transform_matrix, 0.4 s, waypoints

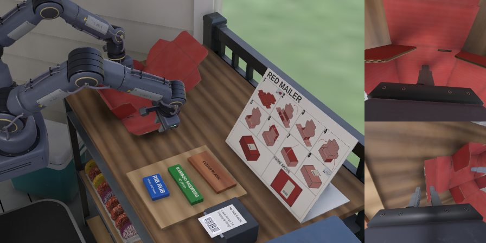R 517 -293 932, 0 48 -88, -1 88 48, 24. L 516 51 876, 1 -17 -99, 100 0 1, 0. Base. Camera -74 -1542 2043, 37 69 -62, 88 -47 1
right matrix: -1.000 -0.008 -0.003 0.517 -0.009 0.878 0.478 -0.293 -0.001 0.478 -0.878 0.932; gripper: 0.024
left matrix: -0.002 1.000 0.007 0.516 0.985 0.003 -0.172 0.051 -0.172 0.006 -0.985 0.876; gripper: 0.000
base: 0.000 0.000 0.000

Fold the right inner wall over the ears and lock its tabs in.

right matrix: -1.000 -0.010 -0.004 0.519 -0.010 0.769 0.639 -0.303 -0.003 0.639 -0.769 0.894; gripper: 0.000
left matrix: -0.002 1.000 0.002 0.515 0.985 0.003 -0.174 0.051 -0.174 0.002 -0.985 0.859
